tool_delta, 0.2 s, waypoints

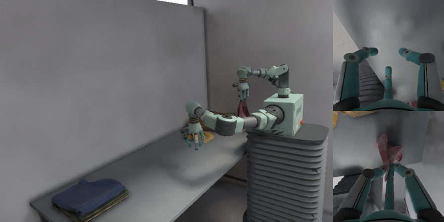R 609 438 1983, 3 100 4, 98 -4 18, 0, tips 0 -5 147, 8 5 149, 0 5 145. L 129 562 1370, 0 100 0, -89 0 46, 55, tips 0 35 147, 31 -18 146, -31 -18 146. Base. Camera 1492, -2 24 97, 100 8 0

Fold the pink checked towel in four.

R485483461501498510556t500536471i458476454m533476462 L500500500500500500499t500500500i500500500m500500500
